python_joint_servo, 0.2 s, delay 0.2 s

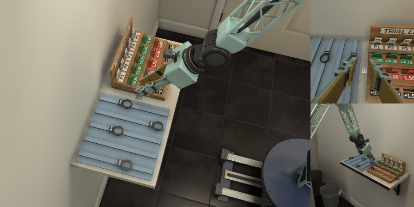R joints -7 40 116 5 -14 6, 920 105 94, 61 6 -79, -4 -99 -10, 34. Torso joints 170. Base. Camera 784 750 1146, 7 -48 -87, -97 -24 6
arm.servo_j([-0.125, 0.705, 2.016, 0.085, -0.243, 0.108])
arm.gripper.move(0.034)
torso.move(0.170)
base.move(0.000, 0.000, 0.000)

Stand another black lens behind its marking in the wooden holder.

arm.servo_j([-0.129, 0.789, 1.667, 0.053, 0.332, 0.143])
